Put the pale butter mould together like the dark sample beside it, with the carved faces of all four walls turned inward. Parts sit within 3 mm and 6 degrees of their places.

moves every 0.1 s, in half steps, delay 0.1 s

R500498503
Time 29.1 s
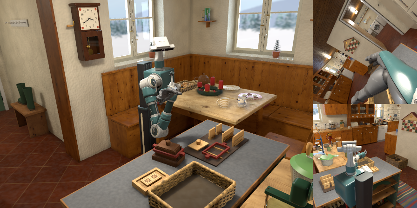C520 R512605568532492405405504468096t515488623i521606624m504606625r487607622l472604602e495687623

hold
Ri501500500r500489501l500498501
Ri502500500m501500500r500458494l502476507
Ri502500500m502500500r502437467l506446496
Rm502500500r503450448l507440468
Rl505463455
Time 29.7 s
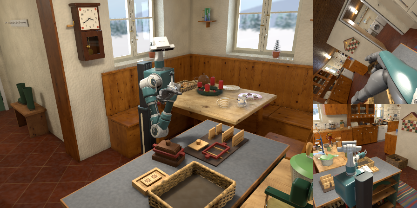C520 R512605568532492405405504468096t515488623i523605624m505606625r489549602l476561605e495687623

Rl501490465
Rl500500486
Rr500501495l500501494
R501496504
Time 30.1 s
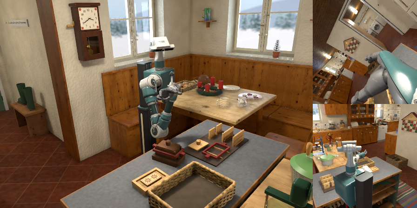C520 R512605568532492405405504468096t515488623i523606624m506606625r490539569l479539562e495687623

R501488504e498492501
R500478503e496480501
R498468504e494470502
R498460504e496462501
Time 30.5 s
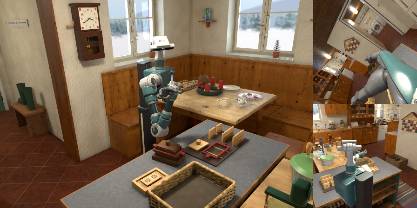C520 R512602568532492405405504468096t515488623i523606624m506606625r490540566l479539560e496682623

R500452503e502456499
R500444503e510450493
R501448504e506454495
R501456504e497458500
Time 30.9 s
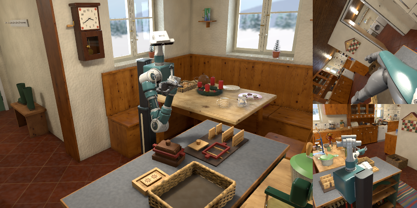C520 R512591568532492405405504468096t515488623i523606624m506606625r490540566l479539560e497672622

R498456504e497458500
R498458504e496460501
R501458504e498460501
R501456504e500458500
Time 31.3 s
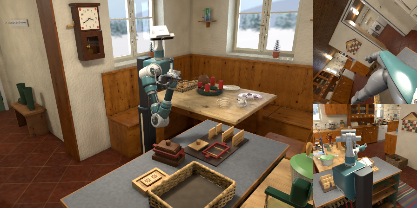C520 R512582568532492405405504468096t515488623i523606624m506606625r490540566l479539560e497663622

R500456503e497460500
R500458503e496460501
R498456504e497458500
R499458506e497460502
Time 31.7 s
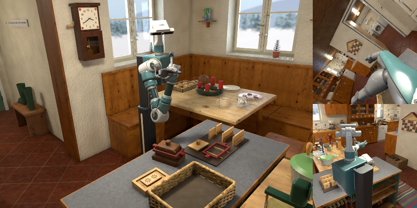C520 R512571568532492405405504468096t515488623i523606624m506606625r490540566l479539560e497654622

R501458504e495460504
R501456504e496458501
R500454503e499456498
R498456504e499458498
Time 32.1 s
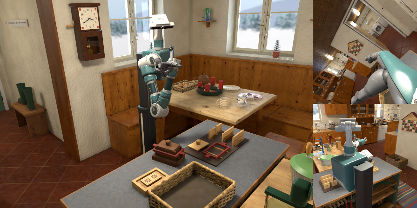C520 R512563568532492405405504468096t515488623i523606624m506606625r490540566l479539560e497644622

R498458504e498460501
R499458506e497462502
R501458504e497460502
R501462504e492462503
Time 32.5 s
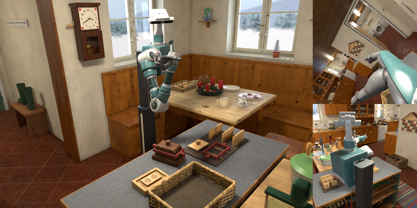C520 R512554568532492405405504468096t515488623i523606624m506606625r490540566l479539560e497636623

R500470503e486468508
R498480504e487480507
R498490504
hold
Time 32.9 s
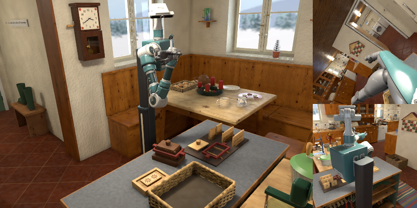C520 R512549568532492405405504468096t515488623i523606624m506606625r490540566l479539560e495631624

hold
hold
hold
hold
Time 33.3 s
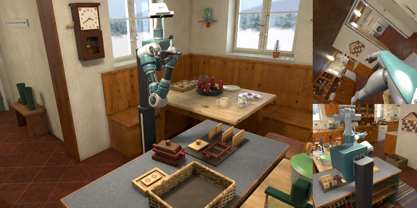C520 R512549568532492405405504468096t515488623i523606624m506606625r490540566l479539560e495631624

B498498505
B495493514
B491487525
B487481536
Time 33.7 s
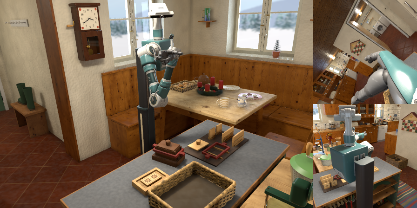C520 R515549568535492407407504464096t515488623i523606624m506606625r490540566l479539560e495631623

B484476546
B481472554
B479468562
B477464568
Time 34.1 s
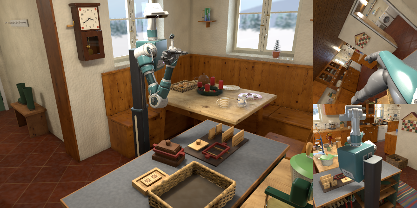C520 R523549568550492414413504450096t515488623i523606624m506606625r490540566l479539560e496631619

B476461573
B475460577
B474459580
B474458580
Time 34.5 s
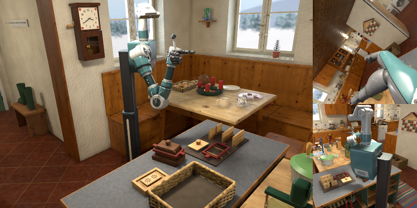C520 R536549571568492427427504432096t515488623i523606624m506606625r490540566l479539560e498631614

R499498506 B474459579
B475460576
B476462572
B478465567
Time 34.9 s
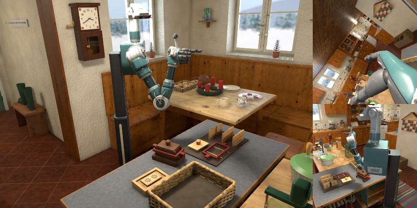C520 R549549576583492445445504417096t515488623i523606624m506606625r490540566l479539560e502631610

B480469560
B482474552
B485478543
B488483534
